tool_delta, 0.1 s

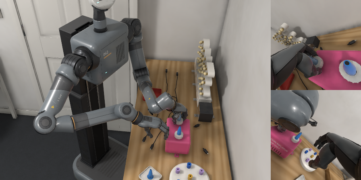R 111 1061 892, 31 94 -13, 95 -32 -5, 55, tips 17 11 124, 27 82 125, 6 83 125, -16 83 121. L 243 1160 1077, -1 100 0, -81 -1 -58, 36, tips 16 -21 123, 26 -74 125, 6 -72 124, -14 -68 121. Base. Camera 1284, 0 66 75, 100 0 0

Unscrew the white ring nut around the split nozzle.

R499501501500500500499t500500500i500500500m500499500r500500500 L504502498500500500486t502493499i500505499m500502499r500500500 B500500500
